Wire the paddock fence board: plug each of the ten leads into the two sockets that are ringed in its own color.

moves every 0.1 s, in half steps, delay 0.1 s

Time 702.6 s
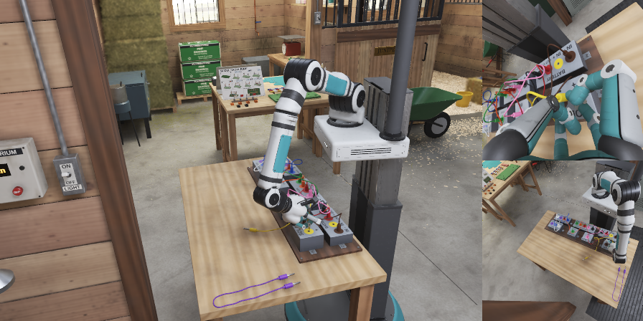C525 R553690526565564540436575483026t500528600i526492609m508510645r483513648l474492608e545561539

R503498501
hold
hold
hold
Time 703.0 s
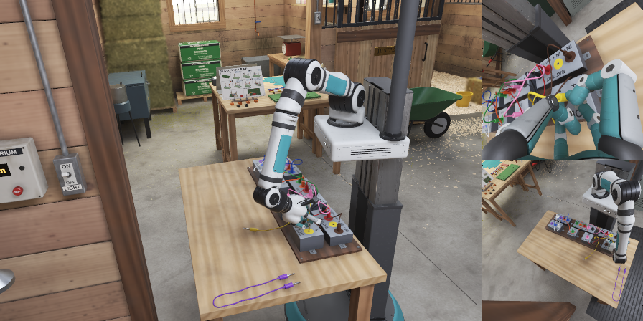C525 R553690526565564540436575483025t500528600i526492609m508510645r483513648l474492608e546561539

hold
hold
hold
R502500499508500503500
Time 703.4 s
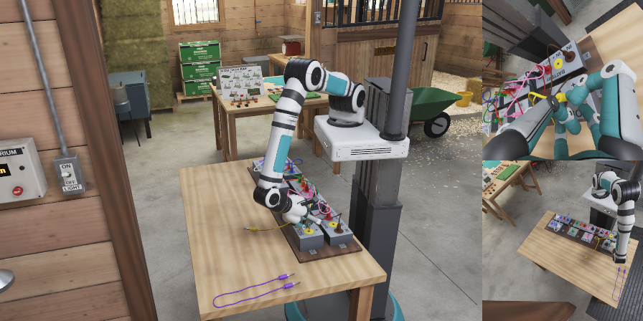C525 R553690526565564540436575483026t500528600i526492609m508510645r483513648l474492608e546561539

R502502495514500507500
R502504495511500506500
R504508500
R502510504
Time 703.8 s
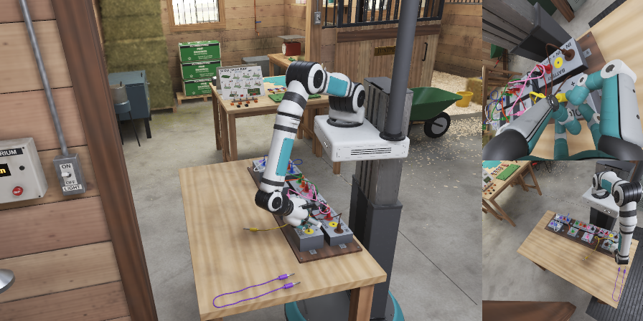C525 R553691525563563545434574489026t500528600i526492609m508510645r483513648l474492608e547563537

R501508502
R501510502
R503512501
hold
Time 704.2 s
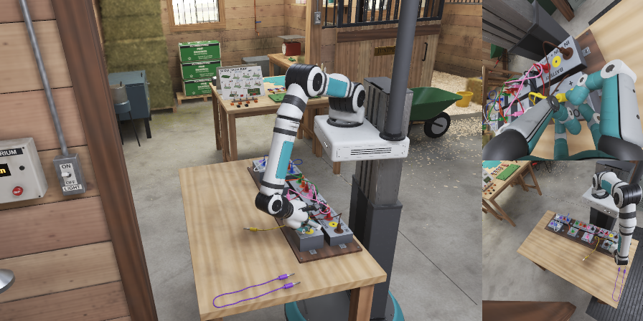C525 R553694525563563545434574489025t500528600i526492609m508510645r483513648l474492608e546565536

hold
hold
hold
hold
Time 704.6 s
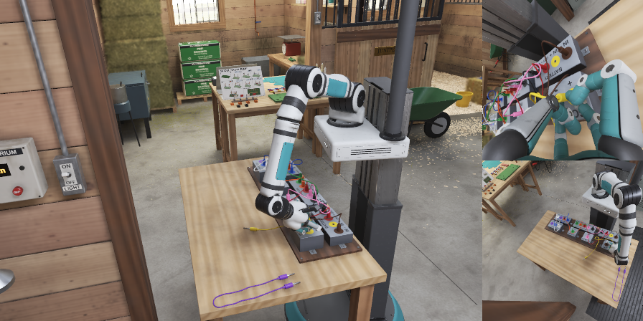C525 R553694525563563545434574489026t500528600i526492609m508510645r483513648l474492608e546566536

hold
hold
hold
hold
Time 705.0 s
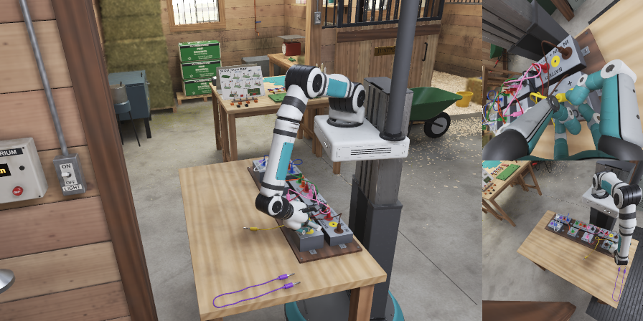C525 R553694525563563545434574489025t500528600i526492609m508510645r483513648l474492608e546566536

hold
hold
hold
hold
